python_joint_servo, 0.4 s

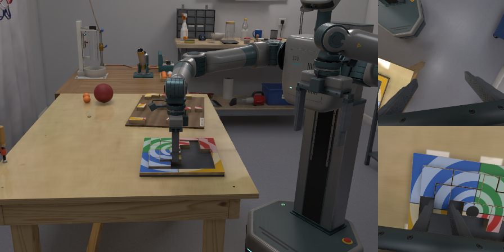R joints 86 12 -91 61 -92 87 81, 744 -64 43, -1 0 -100, -54 -84 1, 38. L joints 110 58 -94 92 101 -103 35, 603 427 258, 0 0 -100, 0 100 0, 128. Torso joints 599. Base. Camera 1484 1032 620, -56 -76 -33, -81 58 2
right.servo_j([1.509, 0.207, -1.595, 1.057, -1.605, 1.511, 1.420])
right.gripper.move(0.038)
left.servo_j([1.926, 1.011, -1.645, 1.601, 1.766, -1.790, 0.606])
left.gripper.move(0.128)
torso.move(0.599)
base.move(0.000, 0.000, 0.000)

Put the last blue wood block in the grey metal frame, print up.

right.servo_j([1.499, 0.208, -1.598, 1.058, -1.610, 1.501, 1.421])
right.gripper.move(0.026)
